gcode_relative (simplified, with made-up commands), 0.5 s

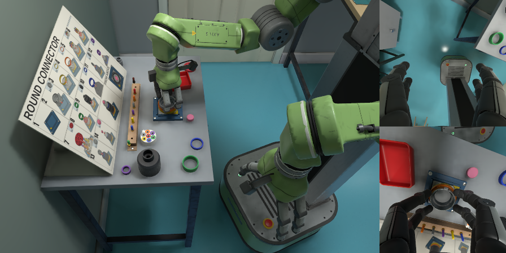R 465 -230 48, 0 0 -100, 3 100 0, 42, tips 19 -29 146, 18 29 146, -18 29 146, -18 -29 146. L 404 201 176, 0 0 -100, 0 -100 0, 126, tips 18 74 147, 18 -74 147, -18 -74 147, -18 74 147. Base. Camera 667 343 749, -26 -52 -81, -92 40 4

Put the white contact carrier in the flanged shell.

T1 G91 G1 X9.9 Y8.7 Z18.2 A0.0 B0.1 C18.2 S60.7
T1 M100 (thumb) -0.2 -3.2 0.5
T1 M100 (index) 0.0 3.6 0.5
T1 M100 (middle) 0.0 3.2 0.4
T1 M100 (ring) 0.0 -3.2 0.3
